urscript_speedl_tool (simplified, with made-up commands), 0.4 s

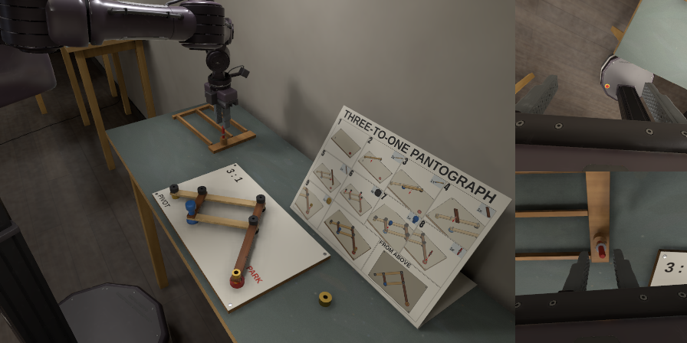R -117 609 1088, 0 100 0, 64 0 -76, 30. L -566 350 1272, 0 100 0, 79 0 -61, 110. Base. Camera 704, -1 60 80, 100 1 0

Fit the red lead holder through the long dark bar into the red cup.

right: speedl(in_tool([0.000, 0.000, 0.054, 0.00, 0.00, 0.00]), a=5)
right: rq_move(184)
left: speedl(in_tool([0.001, 0.000, 0.000, 0.00, 0.00, 0.00]), a=5)
left: rq_move(0)
set_base([0.000, 0.000, 0.000])
